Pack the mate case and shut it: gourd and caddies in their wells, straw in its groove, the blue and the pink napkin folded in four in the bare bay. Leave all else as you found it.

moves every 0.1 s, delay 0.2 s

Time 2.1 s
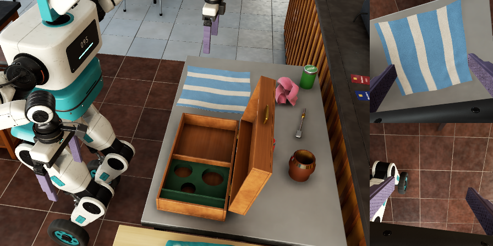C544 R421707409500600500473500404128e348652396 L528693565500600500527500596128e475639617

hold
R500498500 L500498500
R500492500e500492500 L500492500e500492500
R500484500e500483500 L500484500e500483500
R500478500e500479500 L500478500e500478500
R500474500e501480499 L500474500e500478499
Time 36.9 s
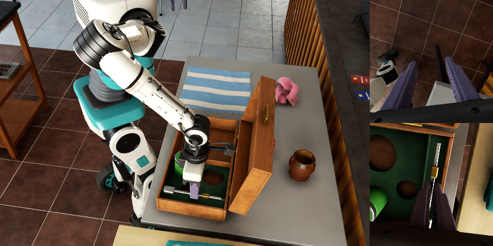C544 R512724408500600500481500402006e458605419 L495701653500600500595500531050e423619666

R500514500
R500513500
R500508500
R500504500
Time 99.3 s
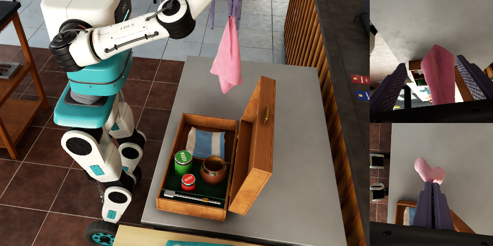C544 R542646533504598520598500481002e498615469 L544693593495569428600500493089e475664651

hold
hold
hold
hold
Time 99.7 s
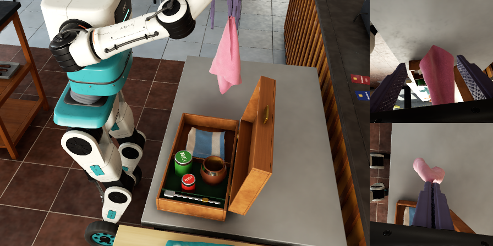C544 R542646533504598520598500481002e498615469 L544693593495569428600500493089e475664651

hold
hold
hold
hold
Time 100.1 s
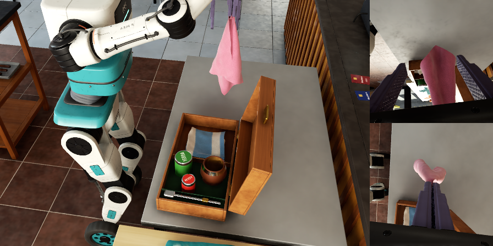C544 R542646533504598520598500481002e498615469 L544693593495569428600500493089e475664651

hold
hold
hold
hold
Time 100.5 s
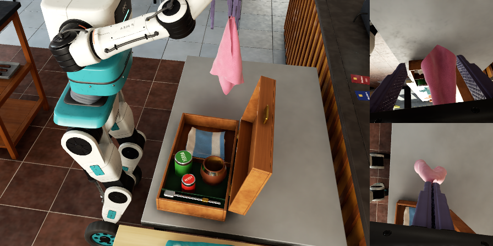C544 R542646533504598520598500481002e498615469 L544693593495569428600500493089e475664651

hold
hold
hold
hold
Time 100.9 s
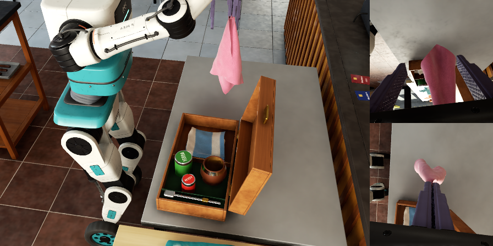C544 R542646533504598520598500481002e498615469 L544693593495569428600500493089e475664651

hold
hold
hold
hold
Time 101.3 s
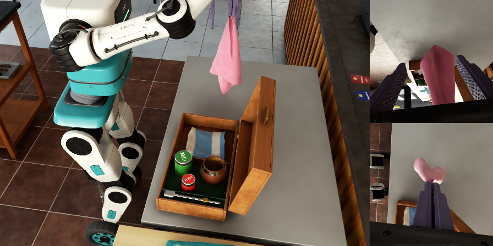C544 R542646533504598520598500481002e498615469 L544693593495569428600500493089e475664651

hold
R500500500500503501500e498495498
R500500500501520504500e497491496
R500500500502538507500
R500500500502545509500
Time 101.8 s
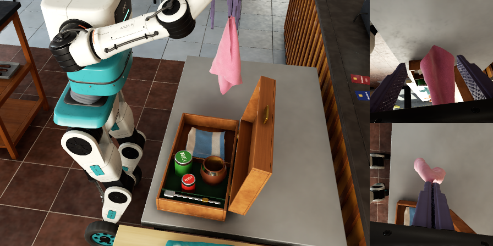C544 R542646533504598519598500479002e497614468 L544693593495569428600500493089e475664651

R500500500502546510500e498496500
R500500500502547510500
R500499500502547509500
R500499500502547509500
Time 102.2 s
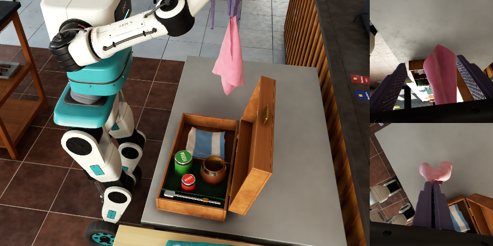C544 R542646533504598519566512426002e497612468 L544693593495569428600500493089e475664651

R500500500502547509500
R500500500502546509500e498495498
R500500500502546509500
R500500499502547510500
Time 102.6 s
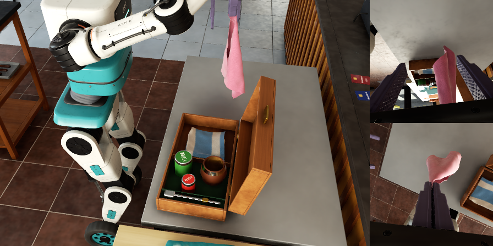C544 R542646533504598519499519402002e496612467 L544693593495569428600500493089e475664651

R500500500502547510500
R500500500502547509500e498496498
R500500500502547509500
R500500500503547509500
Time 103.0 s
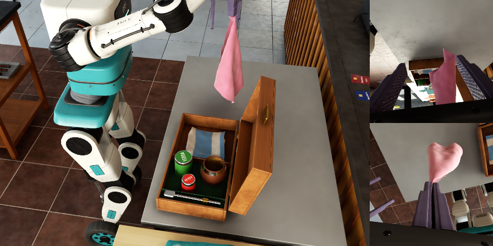C544 R542646533503598519433517427002e496610467 L544693593495569428600500493089e475664651

R500500500503543509500
R500499500509526507500e500502484
R500499500515509504500
R500499499518501503500
